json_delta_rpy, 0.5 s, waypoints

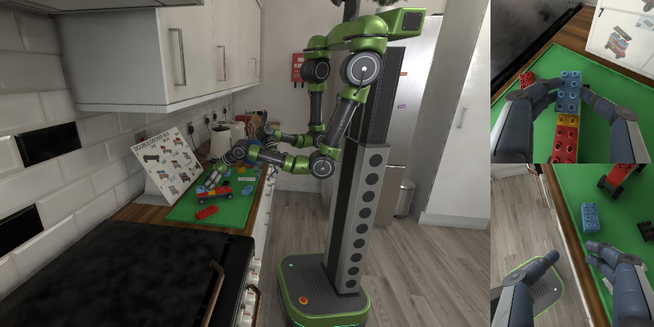R 373 2 975, 38 47 -80, 86 -49 12, 38, tips 0 -28 145, 12 27 147, -12 27 147. L 660 117 986, 65 38 -66, 30 -93 -23, 24, tips 0 17 142, 12 -23 146, -12 -24 147. Base. Camera 557 1092 1460, -8 -93 -35, -100 8 0

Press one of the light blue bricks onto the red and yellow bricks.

{"right": {"position": {"x": 64.0, "y": 38.4, "z": -2.0}, "rotation": {"roll": 0.0, "pitch": 0.1, "yaw": 0.0}, "thumb": {"thumb_x": 0.0, "thumb_y": -0.5, "thumb_z": 0.2}, "index": {"index_x": 0.0, "index_y": 0.3, "index_z": -0.4}, "middle": {"middle_x": 0.0, "middle_y": 0.3, "middle_z": -0.3}}, "left": {"position": {"x": 0.9, "y": 3.3, "z": 4.1}, "rotation": {"roll": -2.9, "pitch": 0.6, "yaw": -0.4}, "grip": 0.33, "thumb": {"thumb_x": 0.0, "thumb_y": 11.8, "thumb_z": 1.9}, "index": {"index_x": 0.0, "index_y": -7.7, "index_z": 0.2}, "middle": {"middle_x": 0.0, "middle_y": -7.2, "middle_z": 0.1}}, "base": {"forward": 0.0, "left": -0.1, "turn_left": 0.0}}
